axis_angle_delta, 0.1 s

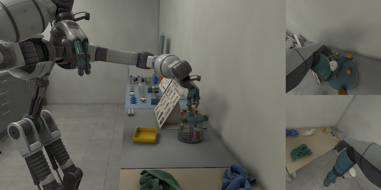R 461 -387 1297, -1 0 -100, 75 -67 -1, 119, tips 21 -14 152, 30 130 154, 6 130 155. L 805 255 1009, 2 -1 -100, -27 -96 1, 46, tips 21 -25 153, 34 -91 154, 9 -92 155. Base. Camera 953 -1176 1417, -29 93 -24, 95 30 1

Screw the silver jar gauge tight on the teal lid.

right position: -0.1 0.1 0.1; rotation: 0.46 -0.88 0.11 0.1; thumb: 0.0 0.0 0.0; index: 0.0 0.0 0.0; middle: 0.0 0.0 0.0
left position: 0.0 0.0 0.2; rotation: 0.24 0.05 -0.97 4.1; gripper: 2.8; thumb: 0.1 -1.6 -0.3; index: -0.1 0.6 -0.1; middle: -0.1 0.7 -0.2
base: 0.0 0.0 0.0
